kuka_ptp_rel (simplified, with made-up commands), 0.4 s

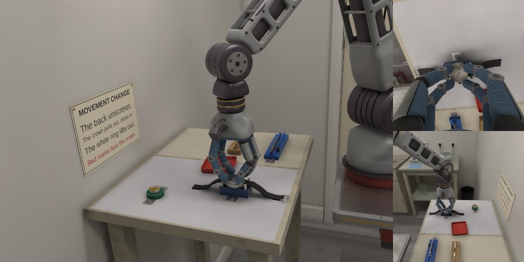R joints -45 13 120 0 47 51, 620 313 51, -1 0 -100, 99 -11 -1, 17, tips 19 -16 146, 18 17 146, -18 16 147, -18 -16 147. Torso joints 296. Camera 388 1004 417, 39 -86 -33, -92 -39 -9

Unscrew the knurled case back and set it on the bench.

PTP_REL {A1 -0.01, A2 0.00, A3 0.00, A4 0.01, A5 0.03, A6 -0.26}
GRIP(0.2)
SET_thumb({thumb_x 0.1, thumb_y 8.0, thumb_z -3.7})
SET_index({index_x 0.0, index_y -10.1, index_z -4.7})
SET_middle({middle_x 0.0, middle_y -11.5, middle_z -5.0})
SET_ring({ring_x 0.0, ring_y 10.8, ring_z -5.1})
